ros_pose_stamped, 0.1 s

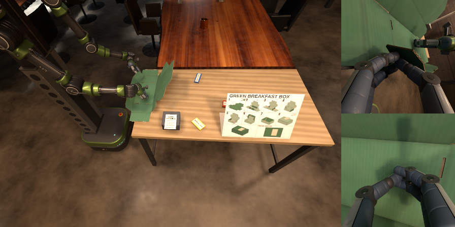R 598 -46 818, 29 25 -92, 21 -96 -19, 0, tips 0 -1 143, 12 2 144, -12 -1 141. L 500 174 841, 58 -72 -38, -24 -59 77, 0, tips 0 3 144, 12 -6 146, -12 -6 146. Base. Camera 938 -889 1817, -11 56 -82, 99 8 -7
right_pose: {position: {x: 0.5978, y: -0.0460, z: 0.8175}, orientation: {x: -0.977, y: -0.088, z: -0.160, w: 0.112}}
right_gripper: {position: 0.0000}
right_thumb: {thumb_x: 0.0000, thumb_y: -0.0013, thumb_z: 0.1426}
right_index: {index_x: 0.0115, index_y: 0.0015, index_z: 0.1443}
right_middle: {middle_x: -0.0115, middle_y: -0.0005, middle_z: 0.1414}
left_pose: {position: {x: 0.5004, y: 0.1738, z: 0.8414}, orientation: {x: 0.829, y: 0.035, z: 0.332, w: 0.449}}
left_gripper: {position: 0.0000}
left_thumb: {thumb_x: 0.0000, thumb_y: 0.0026, thumb_z: 0.1444}
left_index: {index_x: 0.0115, index_y: -0.0063, index_z: 0.1463}
left_middle: {middle_x: -0.0115, middle_y: -0.0058, middle_z: 0.1463}
base: {forward: 0.0000, left: 0.0000, turn_left: 0.000}

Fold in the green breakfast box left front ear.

right_pose: {position: {x: 0.5929, y: -0.0456, z: 0.8060}, orientation: {x: -0.978, y: -0.087, z: -0.155, w: 0.110}}
right_thumb: {thumb_x: 0.0000, thumb_y: 0.0177, thumb_z: 0.1309}
right_index: {index_x: 0.0115, index_y: -0.0116, index_z: 0.1369}
right_middle: {middle_x: -0.0115, middle_y: -0.0112, middle_z: 0.1374}
left_pose: {position: {x: 0.5334, y: 0.1429, z: 0.8507}, orientation: {x: 0.829, y: 0.027, z: 0.297, w: 0.473}}
left_thumb: {thumb_x: 0.0000, thumb_y: 0.0020, thumb_z: 0.1435}
left_index: {index_x: 0.0115, index_y: -0.0049, index_z: 0.1460}
left_middle: {middle_x: -0.0115, middle_y: -0.0050, middle_z: 0.1459}
base: {forward: -0.0001, left: -0.0001, turn_left: 0.000}
